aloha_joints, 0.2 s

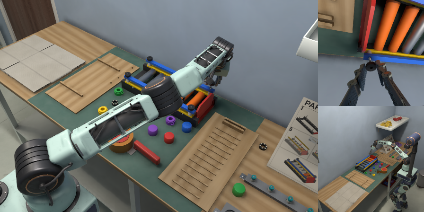R joints 28 72 56 41 -41 58 -26, 814 -84 142, 40 20 -89, -45 89 0, 28. Torso joints 371. Base. Camera -100 -461 924, 57 42 -70, 61 -79 2
[0.495, 1.265, 0.971, 0.712, -0.716, 1.021, -0.452, 0.20, 0.371, 0.000, 0.000, 0.000]

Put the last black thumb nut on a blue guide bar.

[0.497, 1.273, 0.964, 0.723, -0.718, 1.001, -0.449, 0.00, 0.371, 0.000, 0.000, 0.000]
